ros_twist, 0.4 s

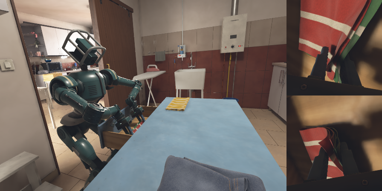R 366 -20 659, 51 0 -86, -86 0 -51, 22. L 363 203 654, 51 0 -86, -86 1 -51, 22. Base. Camera 837 -788 1172, -40 88 -25, 91 40 -8

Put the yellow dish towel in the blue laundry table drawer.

right_twist: {linear: {x: -0.027, y: -0.001, z: 0.005}, angular: {x: 0.00, y: 0.25, z: 0.00}}
right_gripper: {position: 0.022}
left_twist: {linear: {x: -0.026, y: 0.000, z: 0.006}, angular: {x: 0.00, y: 0.25, z: 0.00}}
left_gripper: {position: 0.022}
cmd_vel: {linear: {x: 0.000, y: 0.000}, angular: {z: 0.000}}
